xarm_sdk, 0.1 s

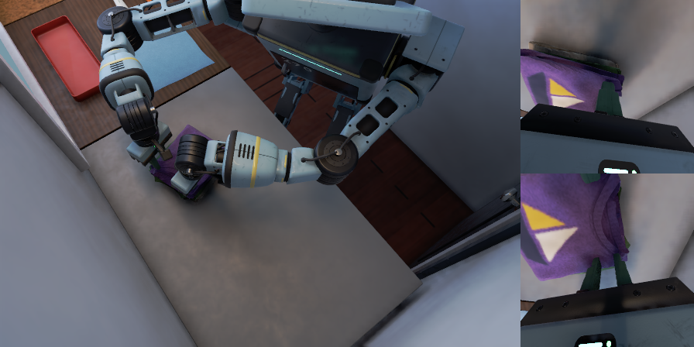R 512 -269 852, 1 8 -100, 100 -10 0, 24. L 531 -152 858, -2 -17 -99, 100 -10 0, 0. Base. Camera 833 185 1827, -39 -18 -90, -47 88 2
right.set_servo_cartesian([511.6, -269.2, 851.7, -180.0, -4.4, 84.4])
right.set_gripper_position(183)
left.set_servo_cartesian([530.8, -152.2, 857.7, 179.9, 9.9, 84.4])
left.set_gripper_position(0)
base.move(0.0, 0.0, 0.0)

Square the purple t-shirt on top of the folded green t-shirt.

right.set_servo_cartesian([510.7, -269.1, 866.7, -179.7, -5.5, 84.4])
left.set_servo_cartesian([527.6, -152.2, 869.7, 179.9, 10.0, 84.3])
left.set_gripper_position(18)
